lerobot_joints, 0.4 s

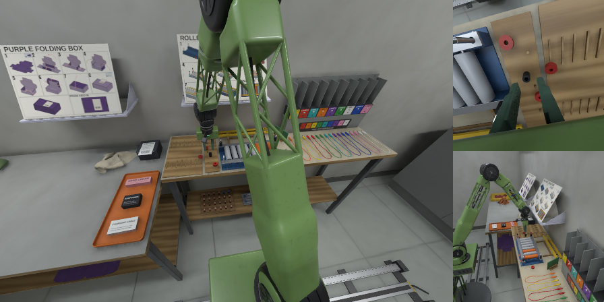R joints -16 28 120 0 32 15, 685 185 61, 1 0 -100, -3 100 0, 32. Torso joints 553. Base. Camera 23 182 627, 74 -11 -66, -15 -99 0
{"j1.pos": -16.5, "j2.pos": 27.9, "j3.pos": 119.8, "j4.pos": 0.0, "j5.pos": 31.6, "j6.pos": 14.6, "grip.pos": 31, "t1.pos": 553.4, "forward.pos": 0.0, "left.pos": 0.0, "turn_left.pos": 0.0}

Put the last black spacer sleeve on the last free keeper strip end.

{"j1.pos": -16.0, "j2.pos": 28.2, "j3.pos": 119.5, "j4.pos": 0.4, "j5.pos": 32.0, "j6.pos": 15.8, "grip.pos": 31, "t1.pos": 553.4, "forward.pos": 0.0, "left.pos": 0.0, "turn_left.pos": 0.0}
